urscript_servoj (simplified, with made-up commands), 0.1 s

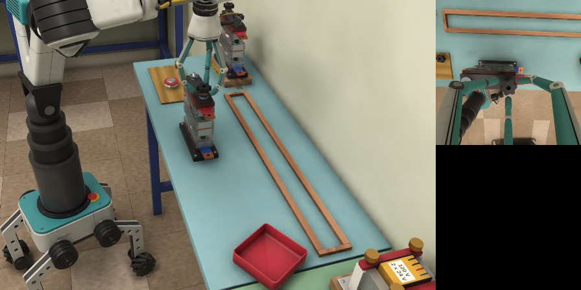R joints 47 126 -34 117 -61 87 -37, 299 -463 220, 0 0 -100, -74 -67 0, 46, tips 0 -29 199, 26 15 199, -26 15 200. Torso joints 249. Camera -305 -1292 828, 49 62 -61, 80 -60 4
servoj([0.8173, 2.1923, -0.5866, 2.0477, -1.0732, 1.5248, -0.6525])
rq_move(187)
set_thumb([0.000, -0.029, 0.199])
set_index([0.026, 0.015, 0.199])
set_middle([-0.026, 0.015, 0.200])
set_torso([0.249])

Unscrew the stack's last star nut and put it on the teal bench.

servoj([0.7094, 2.3143, -0.6018, 2.0545, -0.9836, 1.3990, -0.0467])
